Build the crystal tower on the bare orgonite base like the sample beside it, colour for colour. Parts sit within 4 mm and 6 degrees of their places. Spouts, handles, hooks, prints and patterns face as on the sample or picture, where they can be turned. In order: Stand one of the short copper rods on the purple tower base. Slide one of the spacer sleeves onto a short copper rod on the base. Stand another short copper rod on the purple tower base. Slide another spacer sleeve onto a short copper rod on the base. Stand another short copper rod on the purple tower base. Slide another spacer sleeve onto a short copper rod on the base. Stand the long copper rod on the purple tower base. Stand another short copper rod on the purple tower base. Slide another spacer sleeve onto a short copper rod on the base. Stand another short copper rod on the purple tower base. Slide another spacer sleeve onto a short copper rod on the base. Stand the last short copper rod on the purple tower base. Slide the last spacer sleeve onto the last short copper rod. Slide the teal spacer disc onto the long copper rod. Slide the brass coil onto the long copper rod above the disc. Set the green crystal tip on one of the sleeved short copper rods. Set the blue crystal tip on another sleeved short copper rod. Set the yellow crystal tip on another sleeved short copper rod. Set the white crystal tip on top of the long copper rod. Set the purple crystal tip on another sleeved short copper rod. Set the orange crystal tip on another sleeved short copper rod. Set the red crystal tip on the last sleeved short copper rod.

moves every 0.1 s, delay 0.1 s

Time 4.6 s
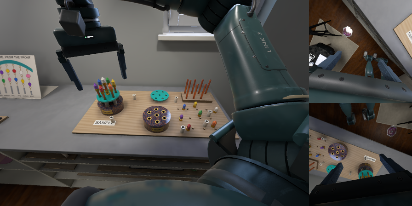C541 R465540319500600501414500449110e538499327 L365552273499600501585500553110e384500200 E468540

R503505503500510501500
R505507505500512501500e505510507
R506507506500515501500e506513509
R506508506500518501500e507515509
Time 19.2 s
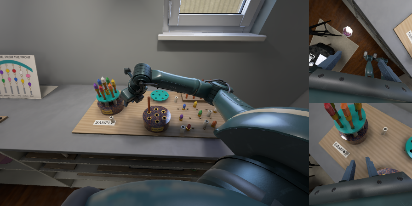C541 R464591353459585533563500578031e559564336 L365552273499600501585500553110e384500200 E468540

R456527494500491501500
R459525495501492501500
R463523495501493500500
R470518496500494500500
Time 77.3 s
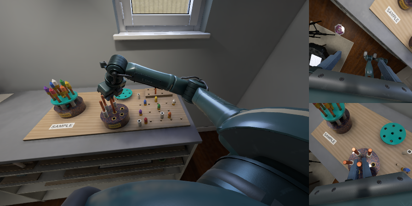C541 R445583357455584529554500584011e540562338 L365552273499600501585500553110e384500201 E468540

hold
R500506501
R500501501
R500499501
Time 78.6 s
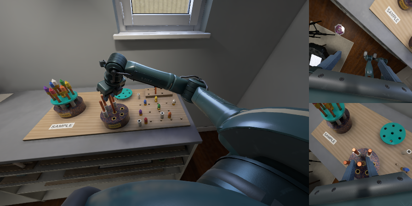C541 R445580356456585529554500584031e539561338 L365552273499600501585500553110e384500200 E468540

R513465513500504500500
R526479526500507500500
R536498536500509500500
R541508541500511500500
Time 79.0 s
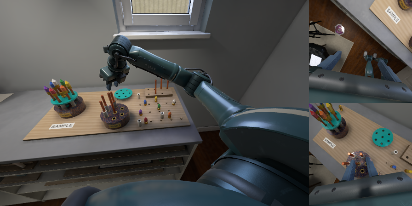C541 R452570364458585532560500580031e542555340 L365552273499600501585500553110e384500200 E468540

R541509540500511500500
R541510540500511500500
R541510540500512500500
R541510540501512500500
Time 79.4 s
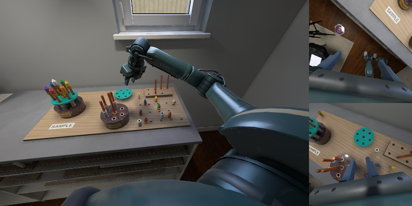C541 R470574381463585538572500570031e555556339 L365552273499600501585500553110e384500200 E468540

R542511540501511499500
R541510540500511499500
R541509540500511500500
R540509538500511500500
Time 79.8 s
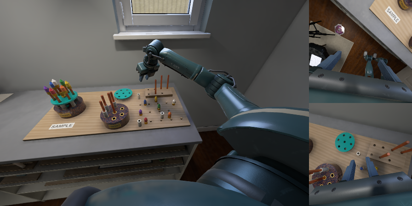C541 R487578398470585543582500557031e563556337 L365552273499600501585500553110e384500200 E468540

R537509535500510500500
R530507528500508500500
R520505520501506500500
R510502510
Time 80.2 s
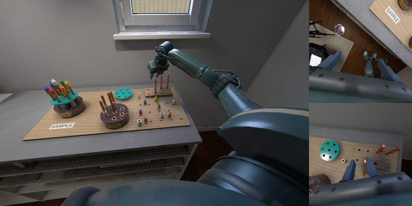C541 R501581411476585547589500546031e567556336 L365552273499600501585500553110e384500200 E468540

R504501503
R501500500
hold
R499501500
R499508501
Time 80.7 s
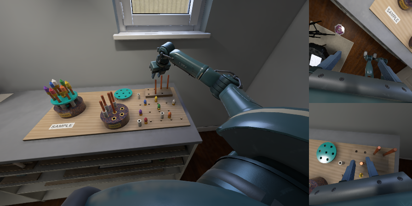C541 R503582413477585548590500544031e568556336 L365552273499600501585500553110e384500200 E468540

R499516501
R499522501
R500525500
R500523500
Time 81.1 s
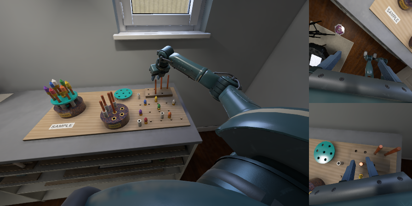C541 R503588413477585548590500544031e568559336 L365552273499600501585500553110e384500200 E468540

R500520500
R500511500
hold
hold
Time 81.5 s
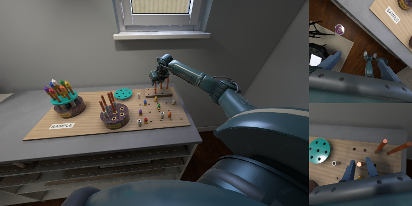C541 R503595413477585548590500544031e568561335 L365552273499600501585500553110e384500200 E468540

R500500500499500500469
hold
R500500500500500500500
hold
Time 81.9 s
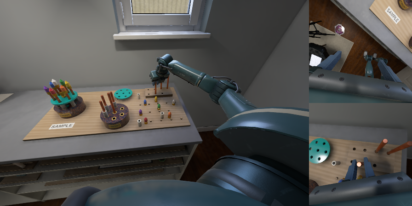C541 R503595413477585547590500544016e568561335 L365552273499600501585500553110e384500200 E468540

hold
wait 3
R500490500
R499479499
R495465495500499500500
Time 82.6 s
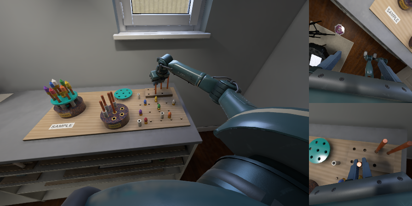C541 R503594413477585547590500544011e568561335 L365552273499600501585500553110e384500200 E468540

R489459488500498500500
R478467474500495500500
R468482462500493500500
R464491457500492500500
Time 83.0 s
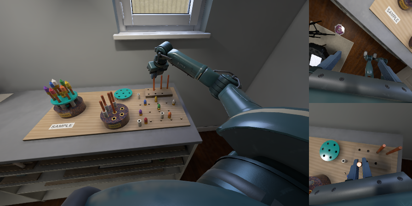C541 R498580407475585547588500547011e567556337 L365552273499600501585500553110e384500200 E468540

R463493456500492500500
R463494455500492500500
R463493455500492500500
R463493456499492501500
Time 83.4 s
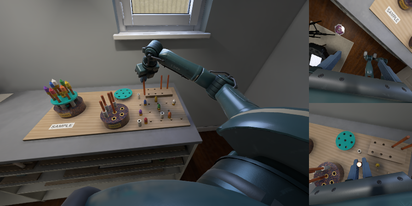C541 R483577389470585544582499557011e564557337 L365552273499600501585500553110e384500200 E468540

R463494455499492501500
R464494455500492500500
R464493455500491500500
R464492456500491500500
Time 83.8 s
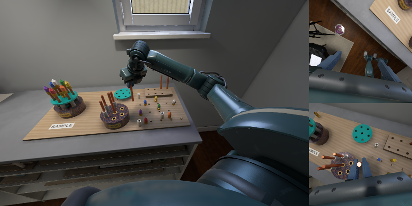C541 R467574370465585540575500566011e555557339 L365552273499600501585500553110e384500200 E468540

R464494456500492500500
R466499458500493500500
R469504462500493500500
R480513475500495500500
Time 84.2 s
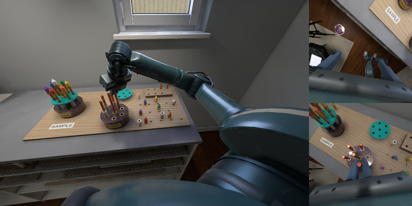C541 R452572352461585536567500574011e542557339 L365552273499600501585500553110e384500200 E468540

R491517488
R498513497
hold
R500500500
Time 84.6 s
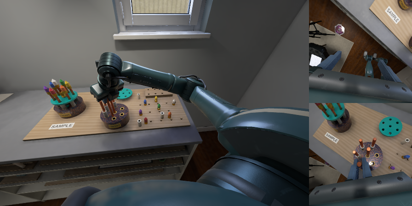C541 R447578345459585534564500577011e537560338 L365552273499600501585500553110e384500200 E468540

hold
R500500500
R500504500
R500509500
R500511500
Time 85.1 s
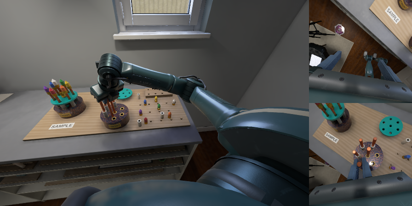C541 R447579345459585534564500577011e537560338 L365552273499600501585500553110e384500200 E468540

R500511499
R500513499
R501515500
R500518501
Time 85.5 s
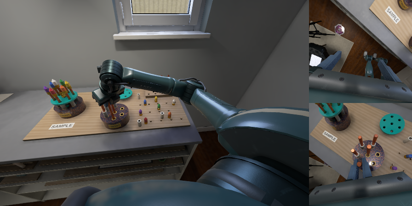C541 R447583345460585534564499577011e538563337 L365552273499600501585500553110e384500200 E468540

R500521501499500500500
R499523501
R499522501
R500518501
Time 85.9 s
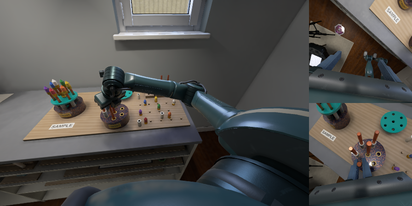C541 R447588346459584534564499577011e539565337 L365552273499600501585500553110e384500201 E468540

hold
hold
R500505500
R500501500
R500500500
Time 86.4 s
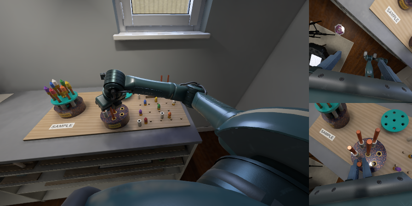C541 R447589345459584535564499577011e540566337 L365552273499600501585500553110e384500200 E468540

R500499500499500500520
R500499500
hold
hold
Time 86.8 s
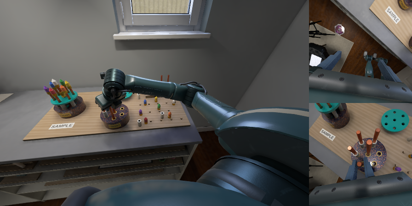C541 R447589345459585534564500577024e540566337 L365552273499600501585500553110e384500200 E468540

hold
hold
R500492500
R500481501
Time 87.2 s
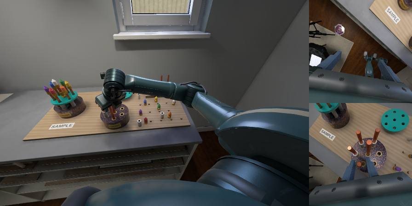C541 R447589345459585534564500577031e540566337 L365552273499600501585500553110e384500200 E468540

R500467502
R502459505500501499500
R507461517500502499500
R512470530500503500500
